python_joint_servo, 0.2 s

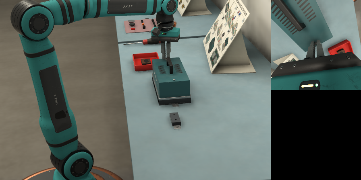R joints -8 -11 111 0 80 -41, 534 68 109, 0 0 -100, -76 65 0, 8. Base. Camera -269 -1447 782, 36 83 -43, 91 -42 -5
arm.servo_j([-0.143, -0.196, 1.936, -0.002, 1.403, -0.717])
arm.gripper.move(0.008)
base.move(0.000, 0.000, 0.000)

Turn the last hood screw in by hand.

arm.servo_j([-0.144, -0.199, 1.939, -0.003, 1.397, -0.123])
arm.gripper.move(0.000)
